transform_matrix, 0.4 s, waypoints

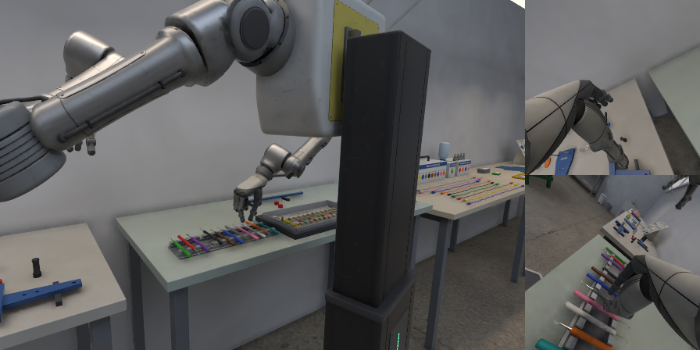R 355 -98 924, 8 5 -100, 25 97 7, 4, tips 16 36 134, 17 66 136, 7 47 80, -11 44 71. L 501 336 1175, 0 0 -100, -100 0 0, 104, tips 9 10 133, 25 -112 135, 6 -113 135, -11 -113 131. Base. Camera -341 658 1261, 63 -75 -18, -77 -64 2
right matrix: -0.964 0.253 0.077 0.355 0.257 0.965 0.050 -0.098 -0.062 0.068 -0.996 0.924; gripper: 0.004; thumb: 0.016 0.036 0.134; index: 0.017 0.066 0.136; middle: 0.007 0.047 0.080; ring: -0.011 0.044 0.071
left matrix: 0.000 -1.000 -0.002 0.501 -1.000 0.000 0.000 0.336 0.000 0.002 -1.000 1.175; gripper: 0.104; thumb: 0.009 0.010 0.133; index: 0.025 -0.112 0.135; middle: 0.006 -0.113 0.135; ring: -0.011 -0.113 0.131
base: 0.000 0.000 0.000

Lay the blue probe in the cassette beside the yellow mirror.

right matrix: -0.968 0.248 0.025 0.372 0.250 0.965 0.074 -0.043 -0.006 0.078 -0.997 0.904
left matrix: 0.000 -1.000 -0.001 0.501 -1.000 0.000 -0.001 0.338 0.001 0.001 -1.000 1.174
